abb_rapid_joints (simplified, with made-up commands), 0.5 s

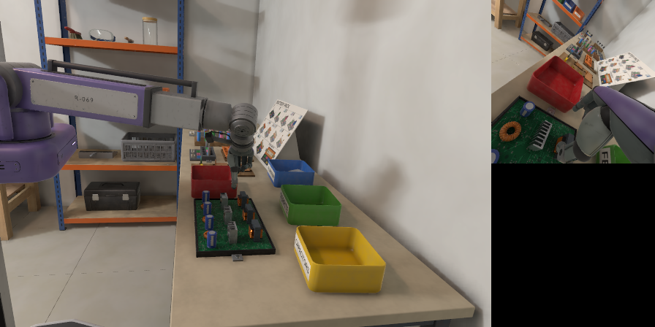R joints 18 85 102 37 -89 -97, 615 -69 91, 1 1 -100, 23 97 1, 38, tips 15 8 122, 15 87 123, 7 36 87, -9 32 79, -18 32 70. Torso joints 687. Base. Camera 372 -958 417, 28 92 -28, 96 -28 6
MoveAbsJ [18.4,85.4,101.8,37.4,-88.8,-96.9], v10, fine, tool0;
g_MoveTo 38.3;
Set_thumb [14.8,8.3,121.9];
Set_index [15.3,86.6,122.6];
Set_middle [6.6,36.5,86.5];
Set_ring [-8.8,31.6,78.8];
Set_little [-18.0,32.3,70.3];
Set_torso [687.0];
Set_base [0.0,0.0,0.0];

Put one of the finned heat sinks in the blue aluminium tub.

MoveAbsJ [20.5,80.8,99.5,35.9,-91.0,-107.0], v150, fine, tool0;
g_MoveTo 38.2;
Set_thumb [15.2,7.5,122.0];
Set_index [15.4,87.3,122.3];
Set_middle [6.6,36.2,85.9];
Set_ring [-8.8,31.2,77.8];
Set_little [-17.6,32.9,71.1];
Set_base [0.0,0.1,0.0];
